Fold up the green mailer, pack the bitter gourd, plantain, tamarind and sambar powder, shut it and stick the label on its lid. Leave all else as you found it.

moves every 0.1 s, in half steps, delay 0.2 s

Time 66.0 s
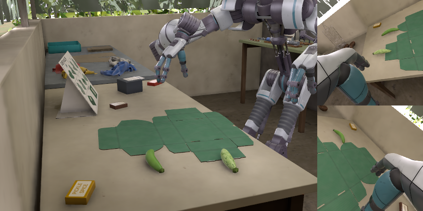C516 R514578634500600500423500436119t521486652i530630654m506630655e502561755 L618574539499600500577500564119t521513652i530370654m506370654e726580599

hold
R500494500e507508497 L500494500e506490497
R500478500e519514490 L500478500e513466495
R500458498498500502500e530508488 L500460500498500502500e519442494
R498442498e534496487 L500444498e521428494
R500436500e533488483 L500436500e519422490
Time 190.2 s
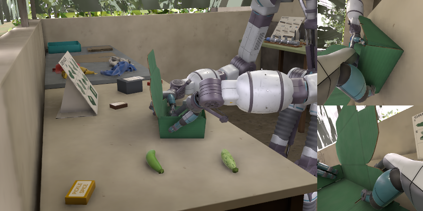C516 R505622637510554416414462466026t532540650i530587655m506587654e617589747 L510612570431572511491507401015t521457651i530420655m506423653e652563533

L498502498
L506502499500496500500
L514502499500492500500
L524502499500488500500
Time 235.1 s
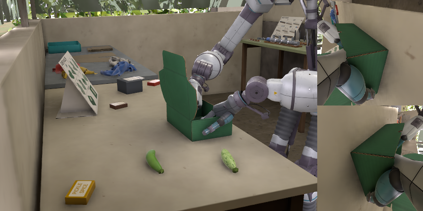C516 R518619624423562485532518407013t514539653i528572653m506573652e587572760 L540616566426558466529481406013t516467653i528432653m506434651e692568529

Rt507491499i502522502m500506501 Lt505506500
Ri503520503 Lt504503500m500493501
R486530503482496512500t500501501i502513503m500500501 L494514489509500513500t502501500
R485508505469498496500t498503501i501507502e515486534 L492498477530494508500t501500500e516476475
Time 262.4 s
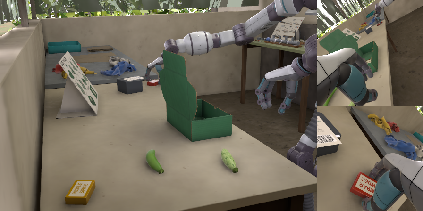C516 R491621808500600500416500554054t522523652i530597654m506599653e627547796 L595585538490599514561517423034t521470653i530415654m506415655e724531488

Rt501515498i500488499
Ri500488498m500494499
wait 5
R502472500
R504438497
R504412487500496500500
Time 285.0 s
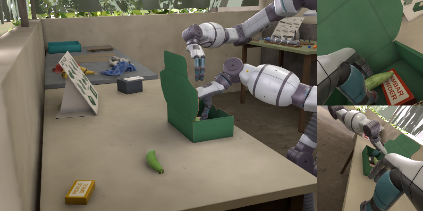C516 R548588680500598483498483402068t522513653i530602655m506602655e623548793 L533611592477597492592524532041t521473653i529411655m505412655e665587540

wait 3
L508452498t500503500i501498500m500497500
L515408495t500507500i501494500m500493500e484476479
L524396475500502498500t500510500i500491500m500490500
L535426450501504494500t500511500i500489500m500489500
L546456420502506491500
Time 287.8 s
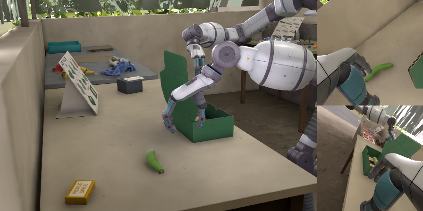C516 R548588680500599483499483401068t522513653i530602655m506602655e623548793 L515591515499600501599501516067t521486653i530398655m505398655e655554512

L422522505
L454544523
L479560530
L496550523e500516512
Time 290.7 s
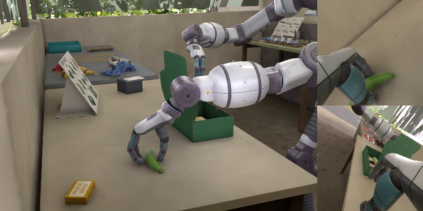C516 R548588680500598483498483402068t522513653i530602655m506602655e623548793 L488618517500600500600500505045t522476653i530409655m506411655e625550536

Lt500495500i500507500m500505500
Lt500499500i500501500m500501500
Lt500493498i500503499m500502499
Lt501486497i500507498m500504498
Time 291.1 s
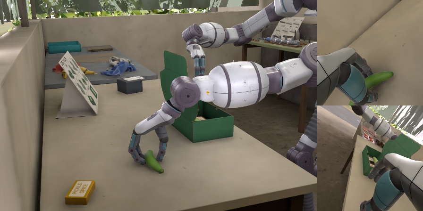C516 R548588680500598483498483402068t522513653i530602655m506602655e623548793 L488618517500600500600500505036t522473654i530416655m506416655e625550536

Lt501481496i500511497m500506498
Lt501483496
Lt501482496i500512497m501508498
hold
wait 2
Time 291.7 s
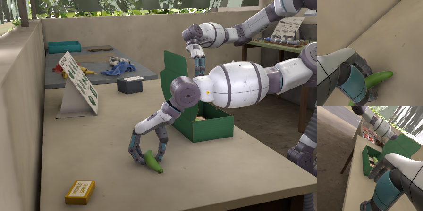C516 R548588680500598483498483402068t522513653i530602655m506602655e623548793 L488618517500600500600500505033t522470653i530416654m505417655e625550536

hold
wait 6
L500468500
L502432498
L512410488
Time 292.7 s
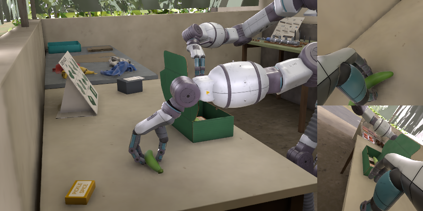C516 R548588680500598483498483402068t522513653i530602655m506602655e623548793 L488618517500600500600500505033t522470653i530417654m506417655e625550536

L528416478
L551428460500496500500e555494437
L571434444502494500500e572496427
L587440433502494500500e583498425
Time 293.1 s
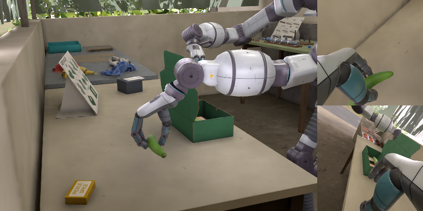C516 R548588680500598482498482402068t522513653i530602655m506602655e623548793 L492601514500600499600500505033t522470653i530417654m506417655e630549529

L593442433502494500500e588496430
L597448451502494498500
L599456475502494498500
L602472511502494498500
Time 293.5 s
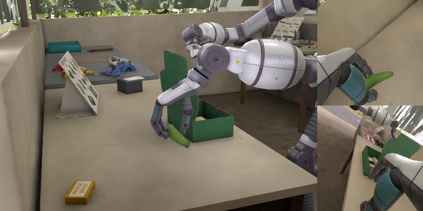C516 R548588679500598482498482402068t522513653i530602655m506602655e623548793 L510589501499600499600501510033t522470653i530417654m506417655e647548514

L605482539502494500500
L607490561502494498500
L607492571500494498500e596504467
L604494576502494498500
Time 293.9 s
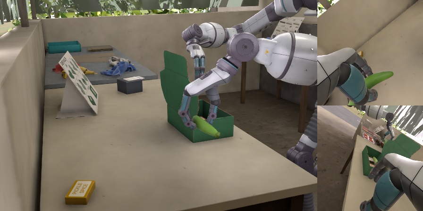C516 R548588680500598482498482402068t522513653i530602655m506602655e623548793 L531584505499600500599501514033t522470653i530417654m506417655e667550503

L601496579502494498500
L580498587502494498500
L553504598502494498500
L521510610502494498500
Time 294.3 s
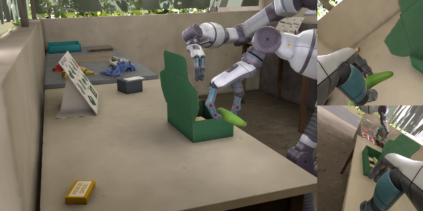C516 R548588680500598482498482402068t522513653i530602655m506602655e623548793 L552583520499600499598501519033t522470653i530417654m506417655e686551498

L495514621502494498500
L478518628502494498500
L472516630502494498500e423546555
L472516630500494498500e422542560
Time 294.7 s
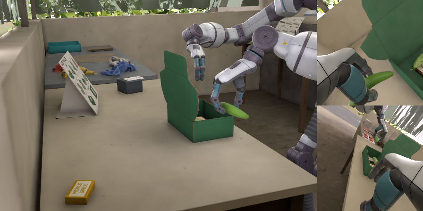C516 R548588680500598483498483402068t522513653i530602655m506602655e623548793 L555585543499600500597501523033t522470653i530417654m506417655e686557502

L473514627500494500500e421542566
L474516629500494500500e422544574
L474516629500494500500e423540578
L471514628500494500500e424534582
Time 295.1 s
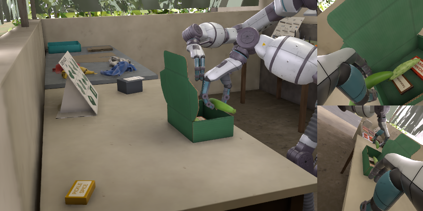C516 R548588680500599483498483401068t522513653i530602655m506602655e623548793 L550588570500600500596500528033t522470653i530417654m506417655e670567514

L476516619500494500500t502482496m500507497e432530580
L484510576
L495502529498498500500
hold
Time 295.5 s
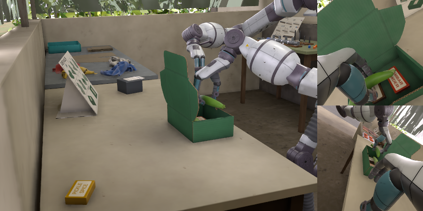C516 R548588680500599483498483402068t522513653i530602655m506602655e623548793 L545591595500600500595500532032t522470653i530417654m506418655e655574531

hold
hold
hold
hold
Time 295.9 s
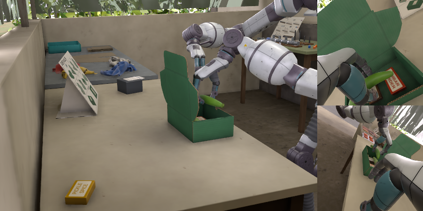C516 R548588679500598483498483402068t522513653i530602655m506602655e623548793 L545591596500600500595500533032t522470653i530417654m506418654e653575533

L498500500
hold
hold
hold
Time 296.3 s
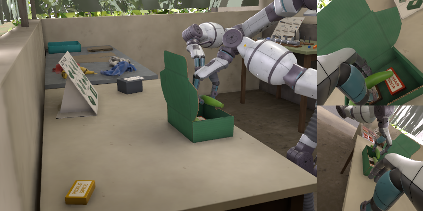C516 R548588680500598483498483402068t522513653i530602655m506602655e623548793 L544592596500600500595500533032t522470653i530417654m506418654e653575533

L498526500504500491500
L496554499507500482500
L494572499508500476500
L494566499508500478500
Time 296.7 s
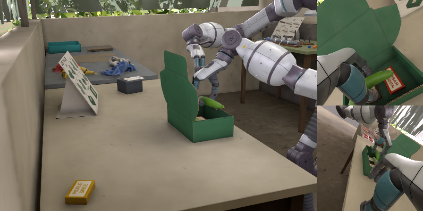C516 R548588680500598483498483402068t522513653i530602655m506602655e623548793 L544595596504600501594496533032t522470653i530417654m506418654e653576534

L496552499506500487500
L500534500e504502501
L502526500
L502532500
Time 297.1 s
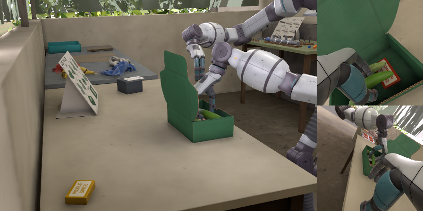C516 R548588680500598483498483402068t522513653i530602655m506602655e623548793 L543607596516599506593483532032t523471653i530417654m506419654e652578538

L502532500
hold
hold
hold
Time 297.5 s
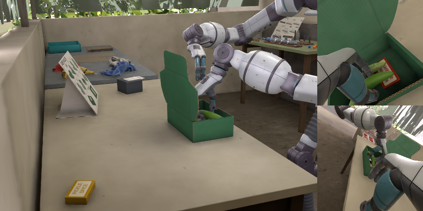C516 R549588680500598483498483402068t522513653i530602655m506602655e623548793 L544608596513599504594486532032t524473654i530419654m506422652e653578537

L500526498t499484497i500506499m500501501
Lt499494499i500502499m500499500
Lt500500499i500499500
Lt500499500m500497500
